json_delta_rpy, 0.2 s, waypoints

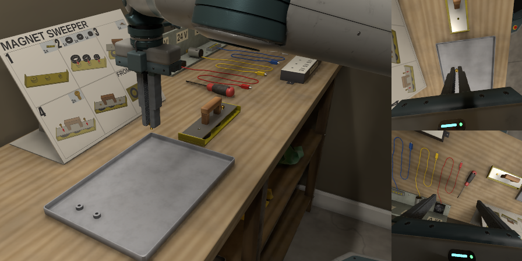R 694 -289 254, 0 0 -100, 0 100 0, 128. L 660 230 111, 1 1 -100, -98 18 0, 10. Camera 338 875 473, 28 -83 -48, -95 -32 0

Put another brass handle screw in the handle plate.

{"right": {"position": {"x": 0.1, "y": -0.1, "z": 0.2}, "rotation": {"roll": 0.0, "pitch": -0.1, "yaw": 0.0}}, "left": {"position": {"x": -43.7, "y": -120.4, "z": 0.0}, "rotation": {"roll": -0.8, "pitch": 0.4, "yaw": -0.2}, "grip": 0.00}}
